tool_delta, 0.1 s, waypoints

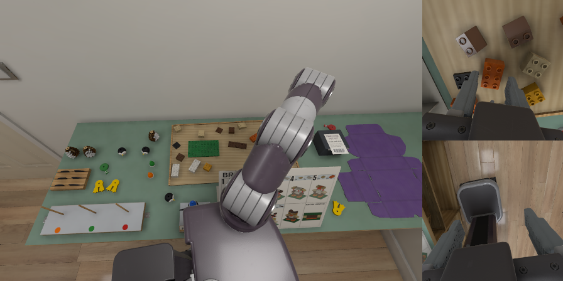R 388 626 -178, 0 100 0, 16 0 -99, 94. L 295 813 437, 1 100 1, 30 -1 96, 43. Base. Head 81 57. Camera 865, 0 84 55, 100 0 0

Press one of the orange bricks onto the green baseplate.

R500500500500500500500 L500500500500500500499 B500500500 E499500
